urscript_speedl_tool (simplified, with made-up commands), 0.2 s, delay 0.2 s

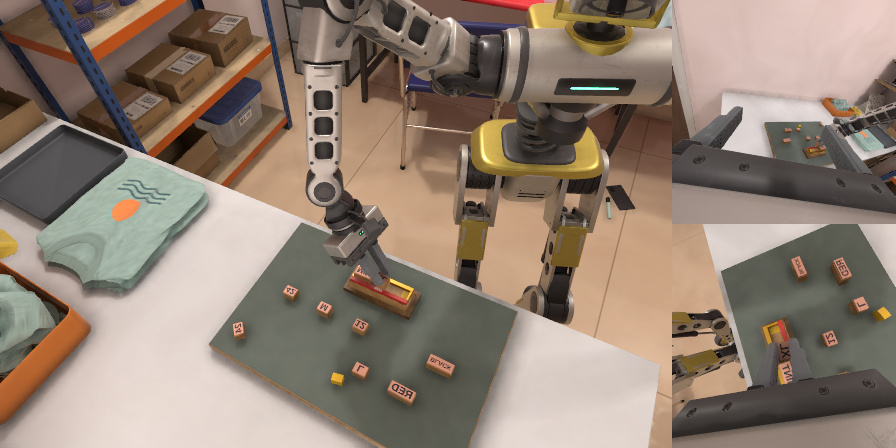R 23 716 444, 42 84 -34, -62 0 -78, 17. L 458 391 365, -80 24 -55, -58 -13 80, 110. Base. Camera 831, -7 78 62, 100 8 0

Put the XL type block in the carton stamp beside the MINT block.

right: speedl(in_tool([-0.006, -0.005, 0.016, 0.02, 0.02, -0.07]), a=5)
right: rq_move(255)
left: speedl(in_tool([0.000, 0.000, 0.000, 0.00, 0.00, 0.00]), a=5)
left: rq_move(0)
set_base([0.000, 0.000, 0.00])
